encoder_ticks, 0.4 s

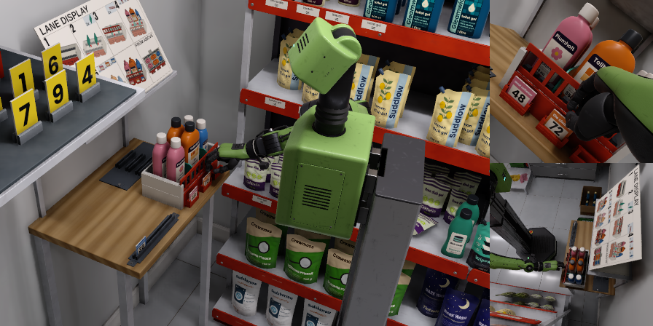R joints -32 61 88 6 58, 410 -478 935, 39 1 -92, 92 7 39, 5, tips 19 56 117, 21 79 125, 4 74 125, -10 38 59. Torso joints 851. Base. Camera -16 1077 2125, 17 -80 -58, -96 -26 7
1688,2743,3046,2113,2709,5,19,56,117,21,79,125,4,74,125,-10,38,59,851,0,0,2048

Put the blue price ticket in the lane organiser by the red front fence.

1689,2742,3047,2112,2708,8,19,58,116,21,80,125,4,81,125,-10,38,59,851,0,0,2048
